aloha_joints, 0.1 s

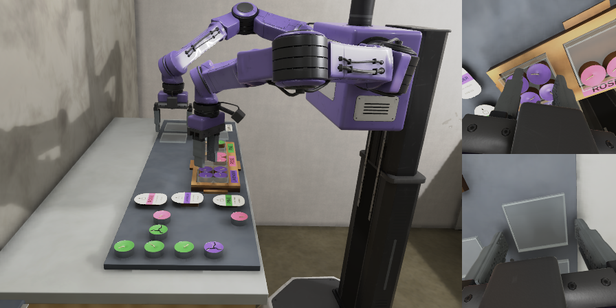R joints 111 34 48 87 -49 -74 -26, 557 -212 50, 0 0 -100, 100 -4 0, 94. L joints 100 38 69 109 -61 -88 54, 458 116 69, 0 0 -100, -64 -77 0, 42. Torso joints 738. Base. Camera 493 1081 454, -10 -93 -36, -100 9 4
[1.751, 0.672, 1.212, 1.899, -1.061, -1.538, 0.945, 0.45, 1.932, 0.599, 0.840, 1.522, -0.850, -1.284, -0.447, 1.00, 0.738, 0.000, 0.000, 0.000]

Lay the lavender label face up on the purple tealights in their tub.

[1.775, 0.679, 1.230, 1.904, -1.019, -1.573, 0.952, 0.45, 1.934, 0.599, 0.841, 1.521, -0.847, -1.287, -0.446, 1.00, 0.737, 0.000, 0.000, 0.000]
